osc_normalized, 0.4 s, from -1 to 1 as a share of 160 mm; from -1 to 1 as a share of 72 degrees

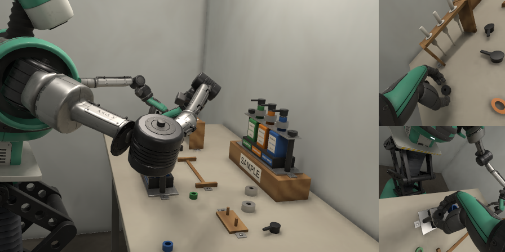R 404 -141 937, -3 -3 -100, -53 85 -1, 21, tips 16 29 124, 23 66 125, 6 63 125, -10 43 56, -22 42 51. L 646 426 829, -1 1 -100, -89 46 1, 38, tips 15 -20 125, 24 -74 125, 6 -74 125, -10 -40 66, -21 -39 60. Base. Camera -45 -1045 1293, 48 83 -27, 87 -49 6

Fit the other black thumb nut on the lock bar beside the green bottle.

[0.000, 0.000, 0.000, 0.000, 0.000, 0.000, 0.88, 0.000, 0.000, 0.000, 0.000, 0.000, 0.000, 0.000, 0.000, 0.000, 0.000, 0.000, 0.000, 0.000, 0.000, 0.000, 0.004, 0.000, -0.057, 0.000, 0.000, 0.000, 0.53, 0.000, 0.006, 0.001, 0.001, 0.032, 0.001, 0.000, 0.032, 0.001, 0.001, 0.001, 0.005, 0.005, 0.000, -0.001, 0.000, 0.000, 0.000]
